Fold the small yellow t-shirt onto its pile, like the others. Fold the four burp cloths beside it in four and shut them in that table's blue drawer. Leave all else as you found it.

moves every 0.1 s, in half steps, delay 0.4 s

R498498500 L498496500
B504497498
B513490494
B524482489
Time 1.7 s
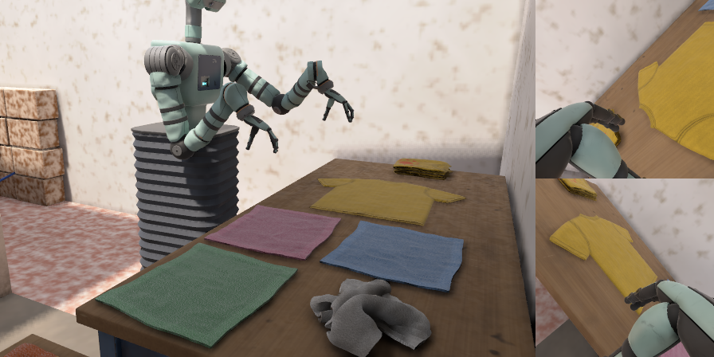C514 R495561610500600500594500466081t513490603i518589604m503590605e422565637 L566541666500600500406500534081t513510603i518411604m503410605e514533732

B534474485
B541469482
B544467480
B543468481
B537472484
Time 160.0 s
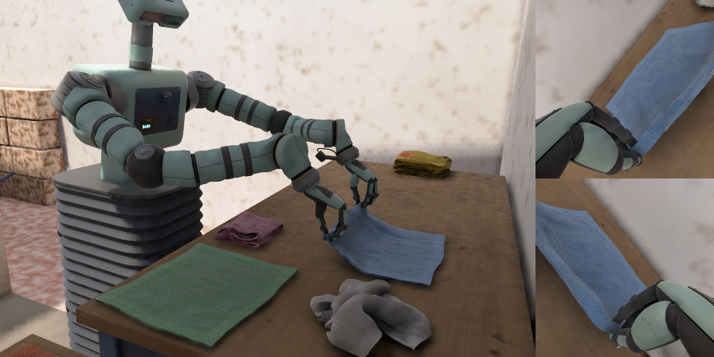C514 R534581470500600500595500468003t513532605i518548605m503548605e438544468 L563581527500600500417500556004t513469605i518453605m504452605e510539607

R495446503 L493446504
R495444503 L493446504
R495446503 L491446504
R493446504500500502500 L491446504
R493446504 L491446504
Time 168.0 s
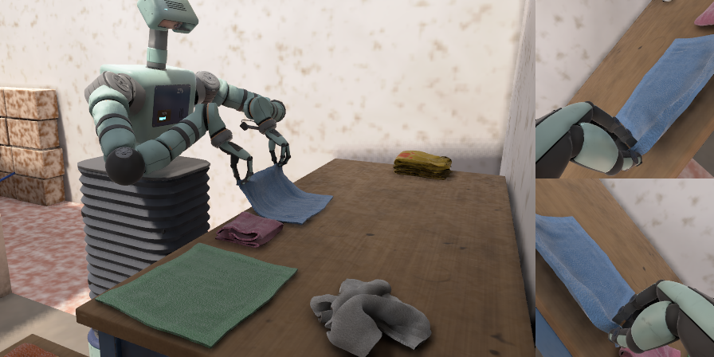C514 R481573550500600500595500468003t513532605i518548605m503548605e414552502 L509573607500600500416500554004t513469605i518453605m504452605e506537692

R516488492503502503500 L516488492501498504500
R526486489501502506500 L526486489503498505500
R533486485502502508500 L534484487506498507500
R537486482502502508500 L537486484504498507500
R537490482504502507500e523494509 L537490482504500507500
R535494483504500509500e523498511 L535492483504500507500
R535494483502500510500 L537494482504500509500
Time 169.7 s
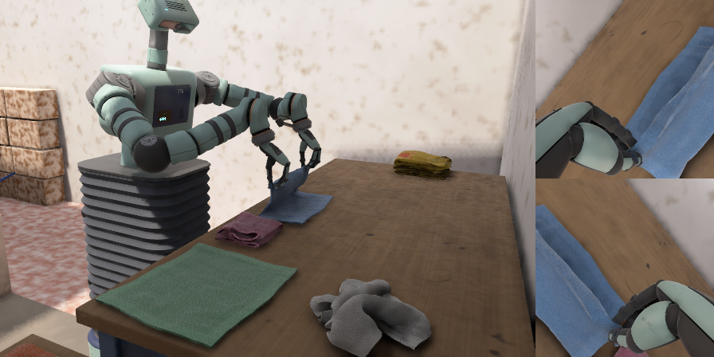C514 R505572538479597508592523467003t513532605i518548605m503547605e430546508 L532572596480597512417477551004t513470605i518454605m504452605e511534676

R526524487504500507500 L524524488504500507500
R526524487501500506500 L524524488504500507500
R524526488501500506500 L522526490506500507500
R522528488502500508500 L520528491506500507500
R520526491502500508500 L518526491503500505500
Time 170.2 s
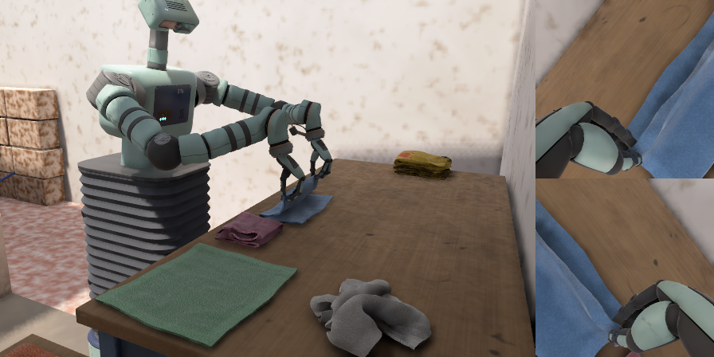C514 R513579534471595510589531468003t513532605i518548605m503547605e436545513 L539579593474595516419469550004t513470605i518454605m504452605e511536668

R517522494501500506500 L516522492503500503500
R511516495501500504500 L513516495503500503500
R505510497 L507512496
R502504500500500500500
hold
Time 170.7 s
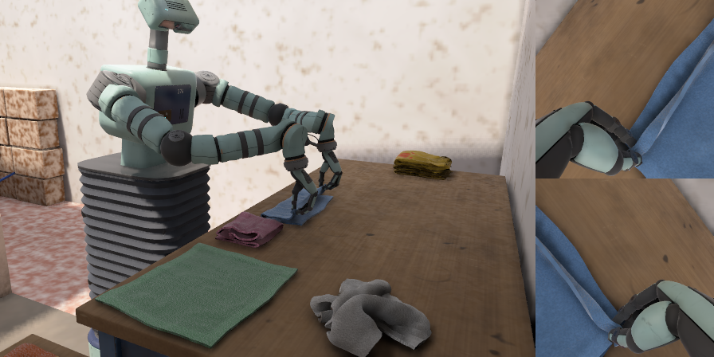C514 R521588531462592514586540469003t513532605i518548605m503547605e443544520 L546588589466592521422460549004t513470605i518454605m504452605e509538658

hold
hold
Rt500501500 Li500502500
Rt500497500i500503500m500503500 Lt500501499i500498500m500497500
Rt500490500i500509500m500510500 Lt500508500i500490501m500491501
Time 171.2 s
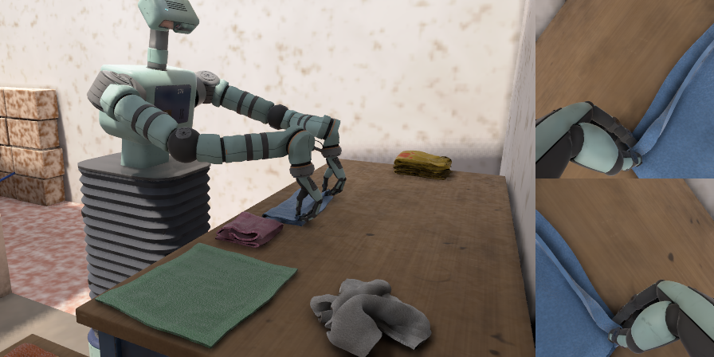C514 R523591530460591514585542469003t513532605i518548605m503547605e446542524 L549591588464591522423458548004t513470605i518454605m504452605e509538654

Rt500486500i500512500m500513500 Lt500513499i500485500m500487500
R496496501t500487500i500511500m500511500 Lt500512500
hold
hold
hold
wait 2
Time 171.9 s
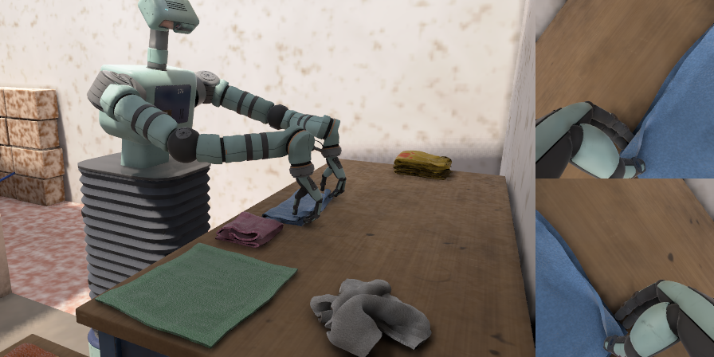C514 R523591530460591514585542469025t513521605i518559605m503559605e446543523 L549591588464591522423458548026t512480605i518442606m504441605e509538654

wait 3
R500494500499500494500 L500496500497500497500
R503492497497500488500 L503494497494500491500
R507494494494500485500 L509494496492500485500
R511498495493500481500 L513496495489500482500
R513498495493500479500 L515498494489500482500
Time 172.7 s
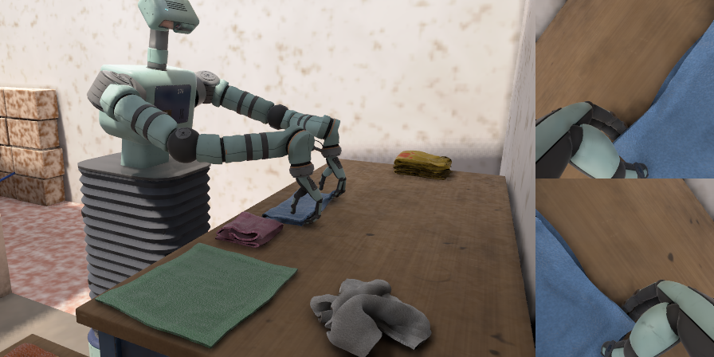C514 R523591530460591514585542469032t513517605i518562605m503561605e446543523 L549591588464591522423458548032t512483605i518439606m504438605e509538654

R516498492493500479500 L515498492489500480500
R518498489492500477500 L516498492486500479500
R518496489492500477500 L518496491486500479500
R518492491492500477500 L520492491487500481500
R516490492493500481500 L519490493490500484500
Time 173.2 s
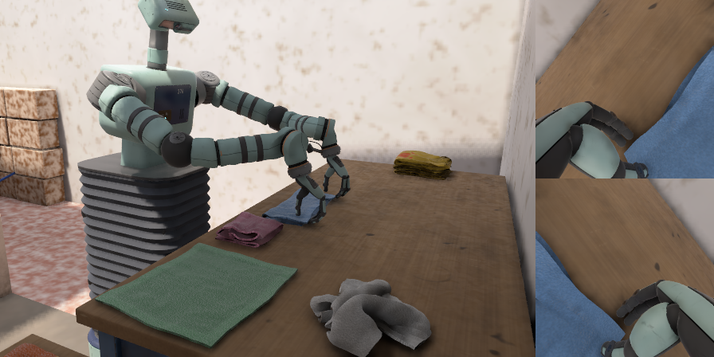C514 R527591528476597508591525467032t513517605i518562605m503561605e443545520 L553591586479597514418474551032t512483605i518439606m504438605e509540658

R509488496497500486500 L513488495493500489500
R504486499498498492500 L508486498496498493500
R500482502499496496500 L507482502
R499478502499496496500 L508478506497500497500
R499474504499494496500 L508474508
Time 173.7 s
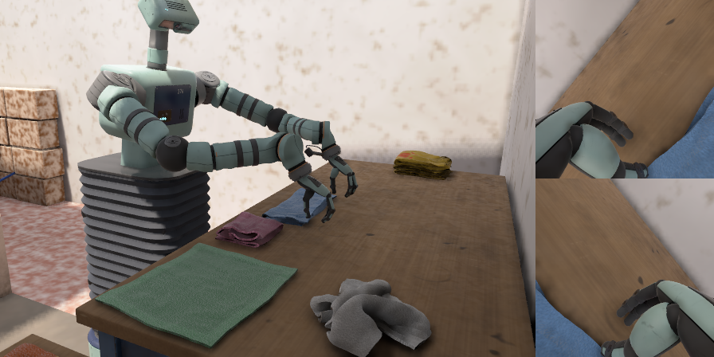C514 R533590525495600501594505466032t513517605i518562605m503561605e440547519 L559590583495600503415495553032t512483605i518439606m504438605e508542661

R501470506500492498500 L507472511500500498500
R501466506500490498500 L507468513500500498500
R500466506500490498500 L510464516
R500466506500490500500 L508464515
R501466506500490500500 L506468515
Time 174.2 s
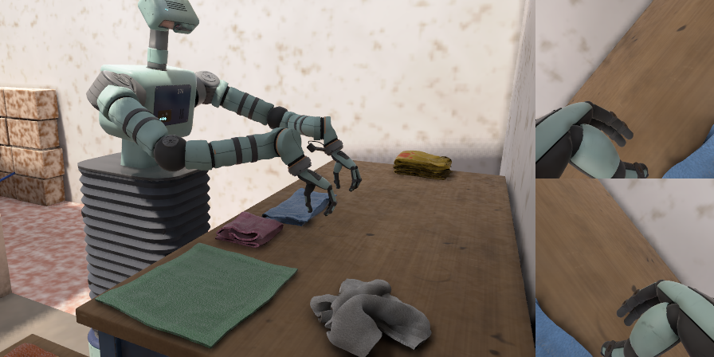C514 R534585525499600500596501470032t513517605i518562605m503561605e439547517 L562585584499600501415499552032t512483605i518439606m504438605e509541663

R501472506500492500500 L503472514
R499480504500494500500 L502478508
R499486502 L501486504500500498500
L499494502
hold
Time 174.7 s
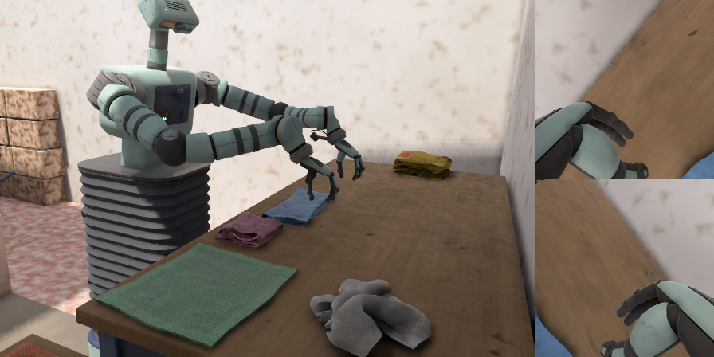C514 R535577526500600500598500480032t513517605i518562605m503561605e440543516 L565577588500600500415499552032t512483605i518439606m504438605e510537666

R496498501
B501500500
B509499500
B522498501
B533498501
B538497501
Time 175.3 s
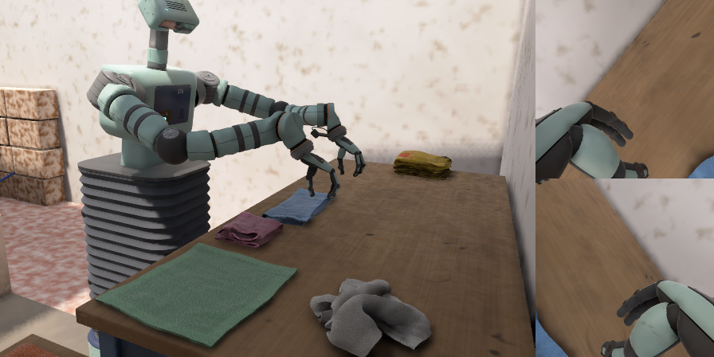C514 R536575527500600500598500481032t513517605i518562605m503561605e440542516 L565575589500600500415500553032t512483605i518439606m504438605e511536667

B536497501
B525498501
B510500501
hold
hold
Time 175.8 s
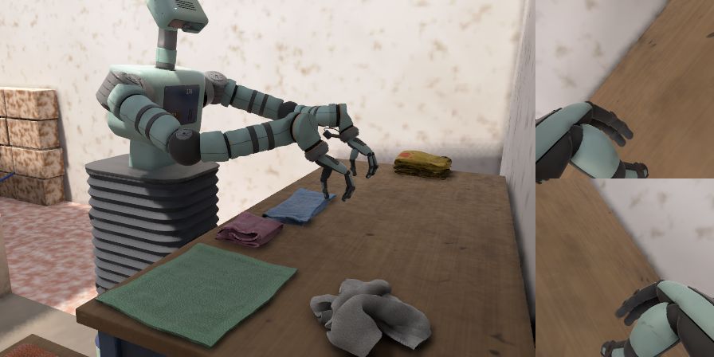C514 R545575522500600500598500482032t513517605i518562605m503561605e452542510 L574575584500600500415500552032t512483605i518439606m504438605e522536660

hold
hold
hold
hold
hold
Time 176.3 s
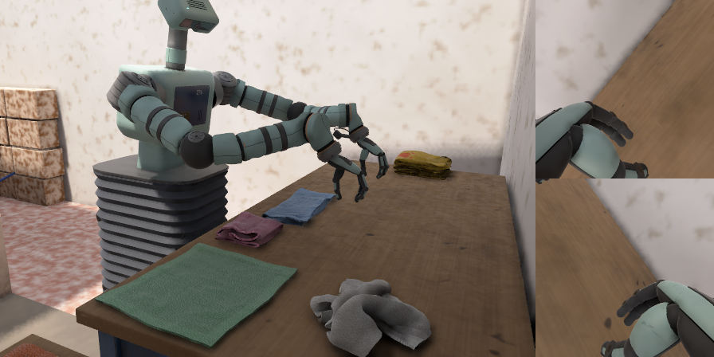C514 R552574519501600500598499482032t513517605i518562605m503561605e457542506 L581574581501600500415501552032t512483605i518439606m504438605e527536659

hold
hold
R494498516500492500500t500498500i500501500m501502500 L497496503
R489498532500484500500 L493492506
R485498547500478500500t500499500 L491488513
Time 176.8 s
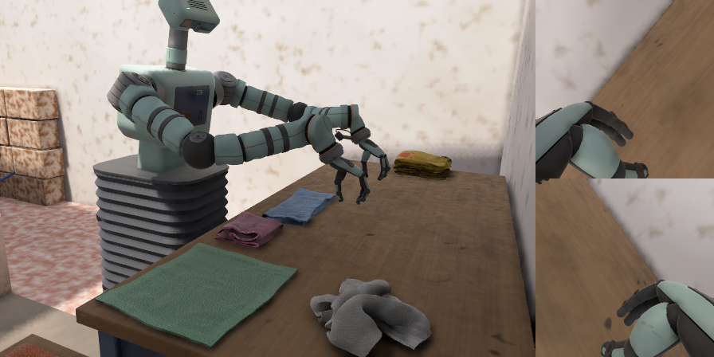C514 R553575518500600500598500482032t513517605i518562605m503561605e458542506 L583575580500600500415500552032t512483605i518439606m504438605e527536658

R482496558500472500500 L488486518
R481496563500470500500 L487486524500502500500
R481498563500470500500 L490488525
R483500562502470500500 L492488527
R484500560502470500500 L493486529
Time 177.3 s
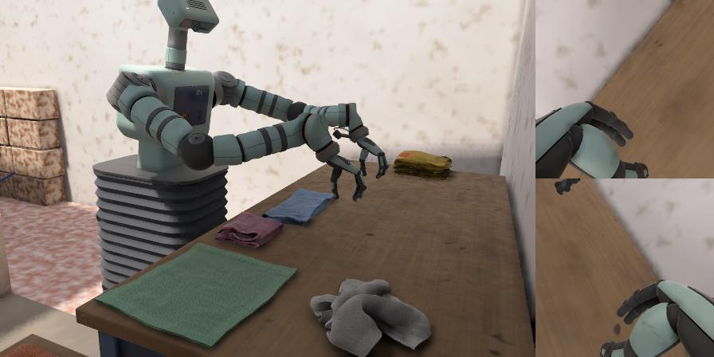C514 R551575524500600500600500493035t513516605i518563605m504563605e457543506 L582574581500600500415500552032t512483605i518439606m504438605e527536660

R484500560500470500500 L491486531500502500500
R484500560500470500500 L492488533
R486498559500470502500 L492488535
R486500557500470502500 L493486537500502502500
R486502557502472500500 L495486538
